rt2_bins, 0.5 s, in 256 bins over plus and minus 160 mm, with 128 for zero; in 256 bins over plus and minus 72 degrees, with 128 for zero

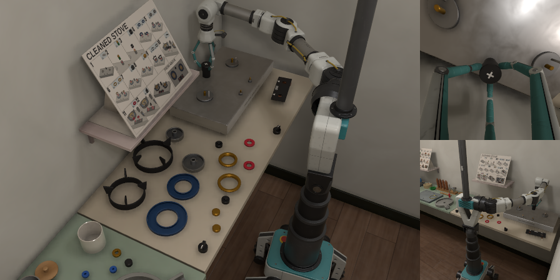R 646 -492 132, 0 2 -100, 22 98 2, 43, tips 0 -26 199, 24 14 199, -26 15 199. Base. Camera 27 1228 1434, 23 -67 -70, -94 -33 0

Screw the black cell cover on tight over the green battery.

0 128 129 128 128 128 29 213 128 128 128 128 128 128 128 128 128 128 128 128
